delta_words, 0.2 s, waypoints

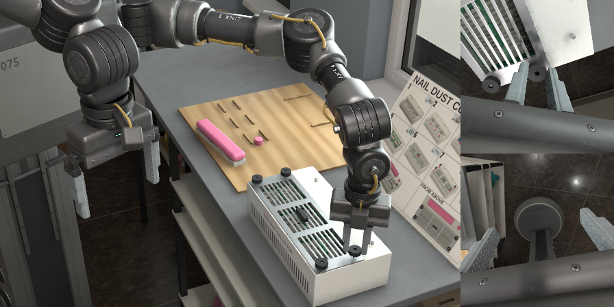R -169 554 764, 0 100 0, -74 0 -68, 110. L 238 863 995, 0 100 -1, 97 0 -23, 24. Base. Camera 988, -1 54 84, 100 1 0

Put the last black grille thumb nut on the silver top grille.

R right 0 L down 5 close 24 B500500500
